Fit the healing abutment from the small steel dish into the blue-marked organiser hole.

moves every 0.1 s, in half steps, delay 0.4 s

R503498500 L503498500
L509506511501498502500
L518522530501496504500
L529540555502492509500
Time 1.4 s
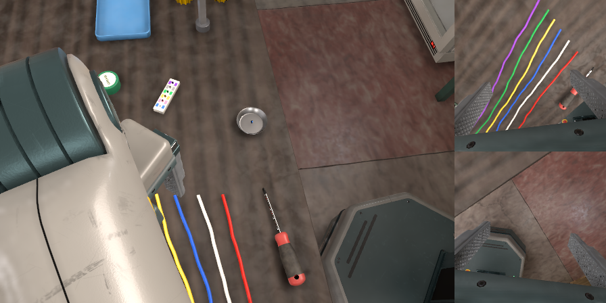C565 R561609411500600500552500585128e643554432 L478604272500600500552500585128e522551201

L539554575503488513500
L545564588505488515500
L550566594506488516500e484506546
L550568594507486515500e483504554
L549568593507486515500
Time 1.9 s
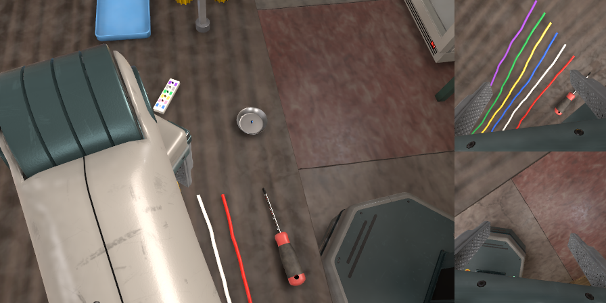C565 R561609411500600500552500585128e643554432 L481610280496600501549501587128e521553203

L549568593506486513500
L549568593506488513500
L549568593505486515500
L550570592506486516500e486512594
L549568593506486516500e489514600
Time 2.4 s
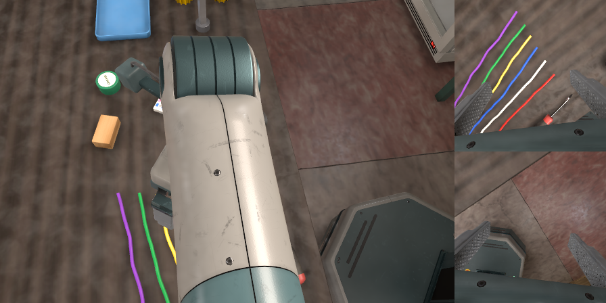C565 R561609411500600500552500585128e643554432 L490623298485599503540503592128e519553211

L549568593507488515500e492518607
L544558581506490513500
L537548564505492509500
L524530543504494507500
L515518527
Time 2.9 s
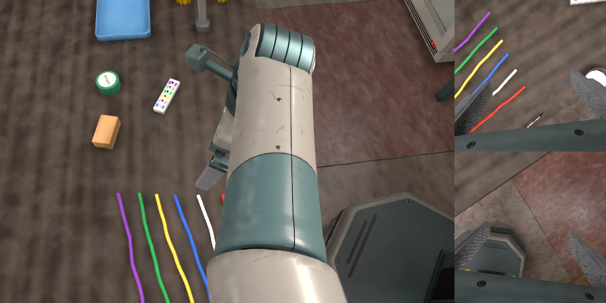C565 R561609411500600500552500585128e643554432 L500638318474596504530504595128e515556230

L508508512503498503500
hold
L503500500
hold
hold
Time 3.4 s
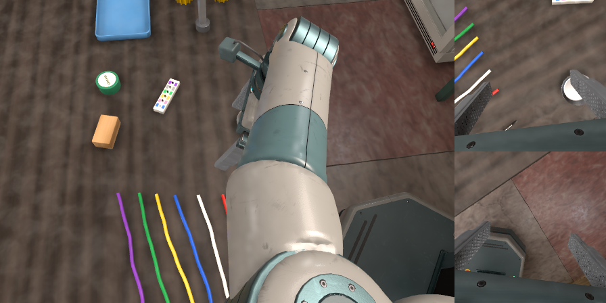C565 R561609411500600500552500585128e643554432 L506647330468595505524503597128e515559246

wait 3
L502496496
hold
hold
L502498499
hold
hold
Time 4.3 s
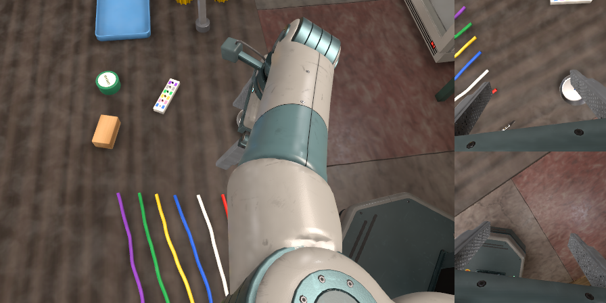C565 R561609411500600500552500585128e643554432 L506647330468594505524503597128e515559246

L513508518501494502460
L524520540502488506460
L535534562502484509460
L543544574504480510460
L544552575504480510460
L542558570506480510466e524538607
L530552553505484509500
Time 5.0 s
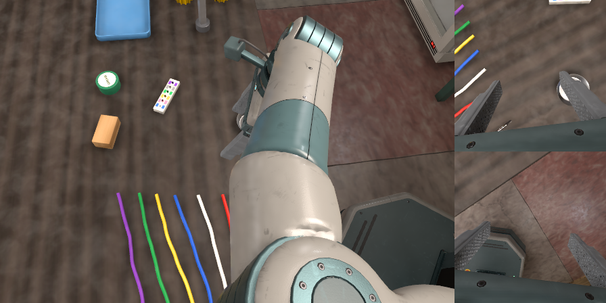C565 R561609411500600500552500585128e643554432 L509649334466594505520503598074e515561254

L520540535505488506500
L513526518503492503500
L507516508
L504506502501498502500
L502502499
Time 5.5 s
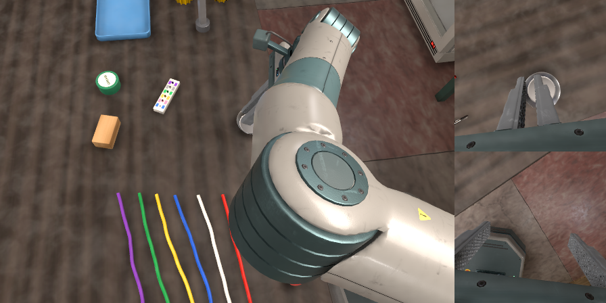C565 R561609411500600500552500585128e643554432 L516661349459591501506501600014e520567274

hold
hold
hold
L500508500
L500520500
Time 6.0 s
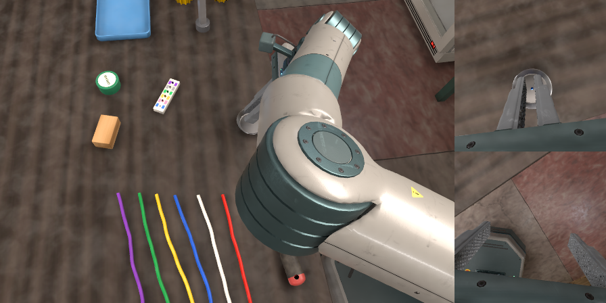C565 R561609411500600500552500585128e643554432 L518664351458591501503500600014e520569276

L499528498
L500528497
L500520497
L500510497
L500504497
hold
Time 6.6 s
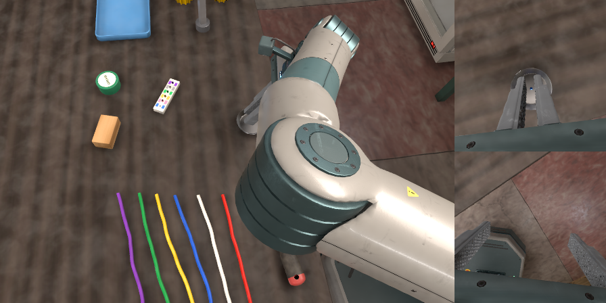C565 R561609411500600500552500585128e643554432 L517668351458591501503500600014e520572277

hold
hold
L502498499500500500486
hold
hold
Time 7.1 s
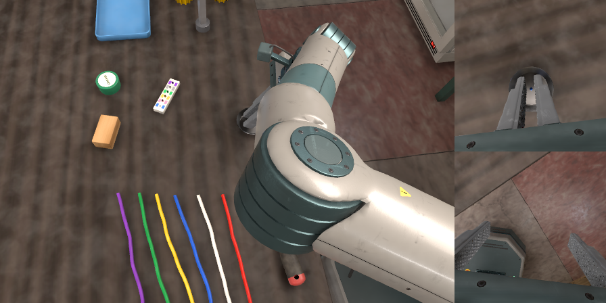C565 R561609411500600500552500585128e643554432 L517670351458591501503500600014e520573277

hold
hold
hold
L500500497
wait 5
L499500496
hold
hold
L499488498
L493474498500498500500
L476454503500494500500
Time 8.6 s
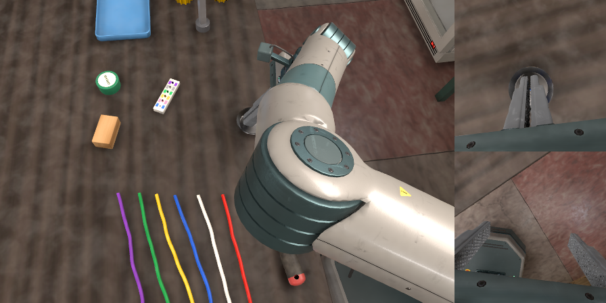C565 R561609411500600500552500585128e643554432 L517670351458591501503500600004e520573277

L454442505500490500500
L423444511500486500500
L400454515501482502500
L382470520501480502500
L375482521501480502500
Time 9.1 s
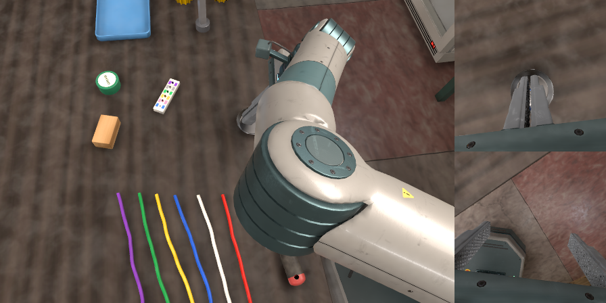C565 R561609411500600500552500585128e643554432 L515665351458591500501500600004e520570276

L372492521501480502500
L373498518501480502500
L375504518501480502500
L381510518501482504500
L404514514501486504500
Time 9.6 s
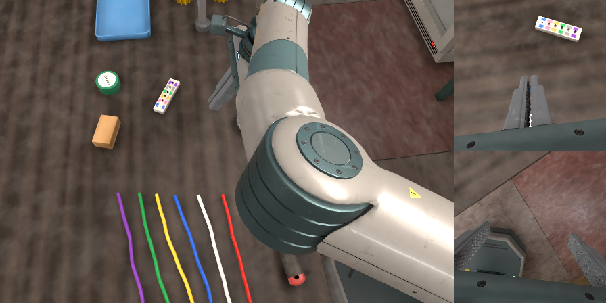C565 R561609411500600500552500585128e643554432 L492658355459591494487501599004e521571278

L430518511501490504500
L460516506
L480514501
L493508498
L499504498
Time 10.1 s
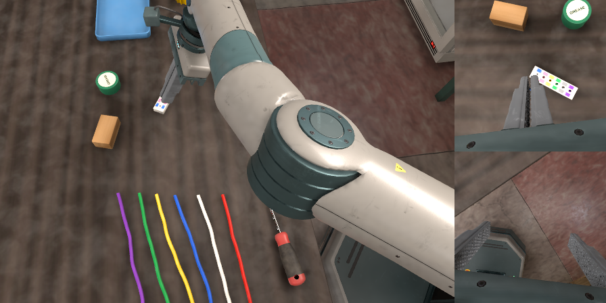C565 R561609411500600500552500585128e643554432 L467660359460591488474501597004e526581290

hold
L502500499
hold
hold
hold
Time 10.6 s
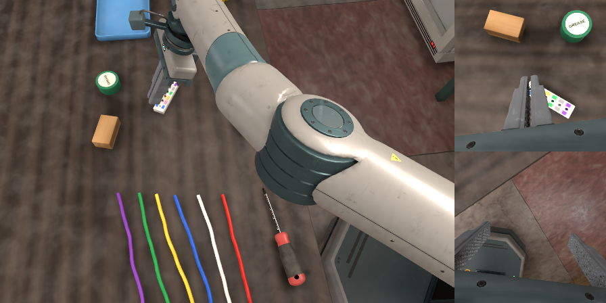C565 R561609411500600500552500585128e643554432 L463662360459591488472500596004e527584292

hold
hold
L503496497
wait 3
L502510496
L502520496
L502524496
L502516496
hold
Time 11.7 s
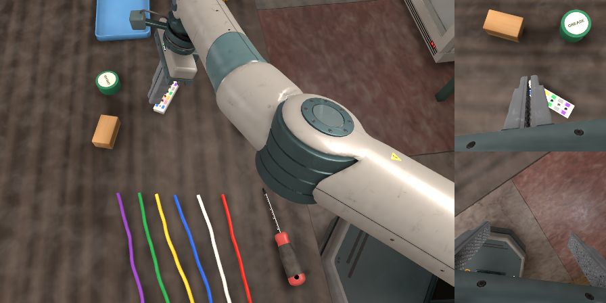C565 R561609411500600500552500585128e643554432 L463662360459591488472500596004e527584292

L502502496
hold
hold
hold
L503502497
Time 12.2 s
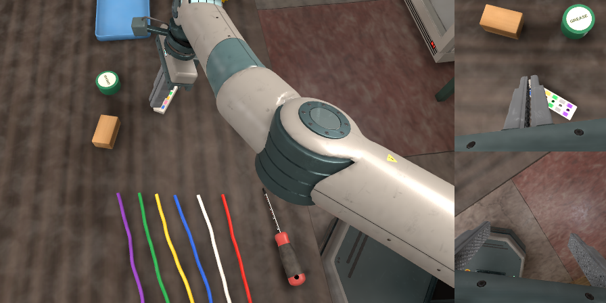C565 R561609411500600500552500585128e643554432 L463666360459590488472500596004e527586292

L503506497
L503506497
L502506496
L502504496
L502504496
hold
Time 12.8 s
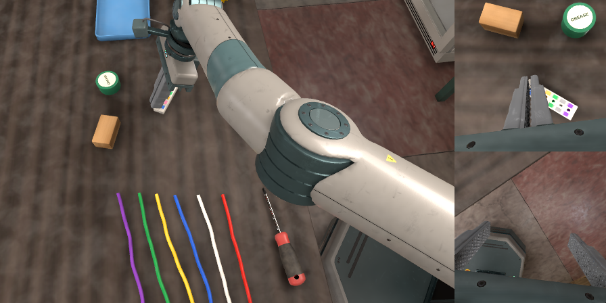C565 R561609411500600500552500585128e643554432 L464667360459591488472500596004e527587292

hold
hold
L500500497
L500502497
hold
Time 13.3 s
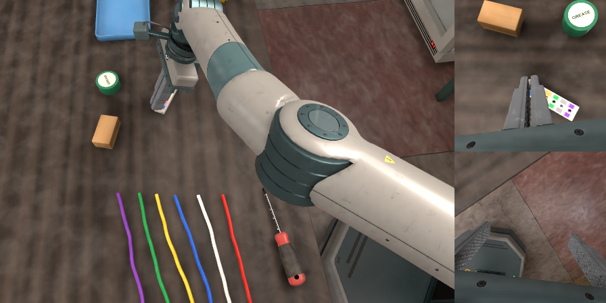C565 R561609411500600500552500585128e643554432 L464669360459591488472500596004e527588292

L502502496
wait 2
L502500496500498500510
L502498496
L502496499
L502494499
L502484499
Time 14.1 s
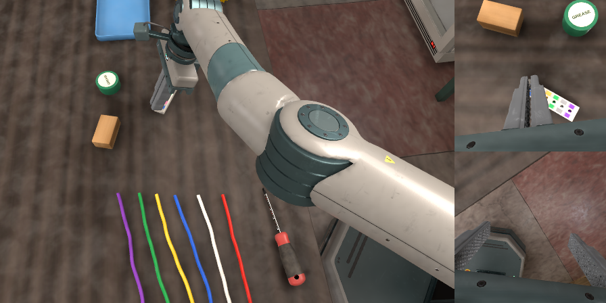C565 R561609411500600500552500585128e643554432 L464669360459590488472500596006e527588292

L502472496
L505450496
L509434498
L517418501
L521414503
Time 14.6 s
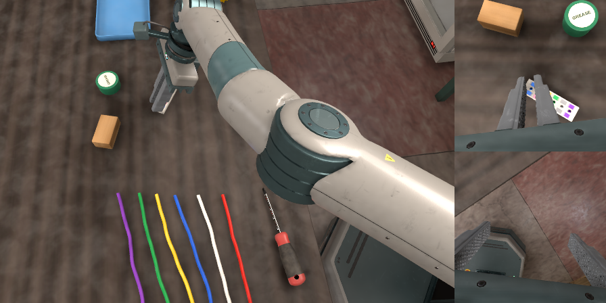C565 R561609411500600500552500585128e643554432 L464668360459590488472500596014e527587293

L520430501
L513452500
L507476499
hold
L503496497
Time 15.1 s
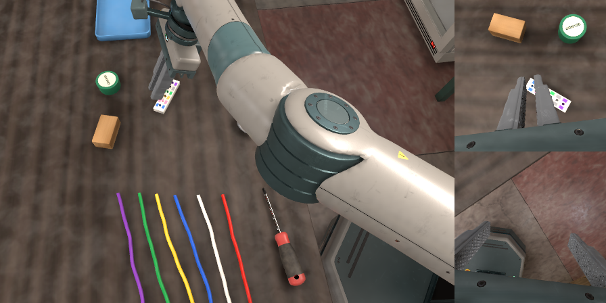C565 R561609411500600500552500585128e643554432 L466653361459590488472500596014e527577291

hold
hold
hold
hold
hold
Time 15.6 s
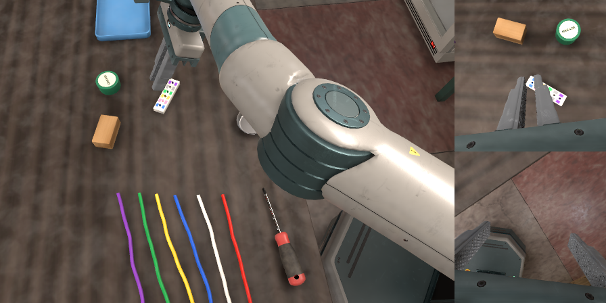C565 R561609411500600500552500585128e643554432 L467649361459590488472500596014e527575291

hold
hold
hold
hold
hold
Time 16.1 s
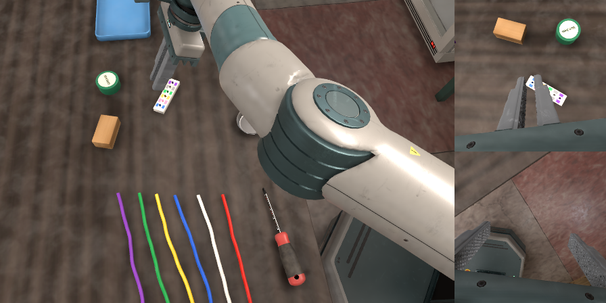C565 R561609411500600500552500585128e643554432 L467649361459590488472500596014e527575291

hold
hold
hold
hold
hold
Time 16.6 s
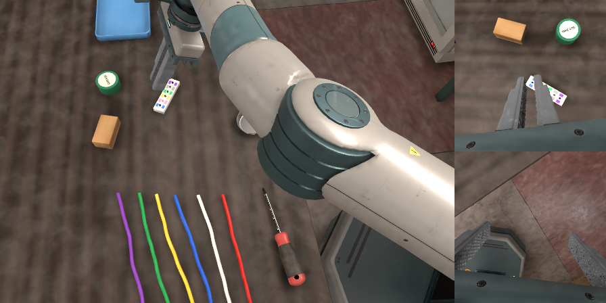C565 R561609411500600500552500585128e643554432 L467649361459590488472500596014e527575291

done
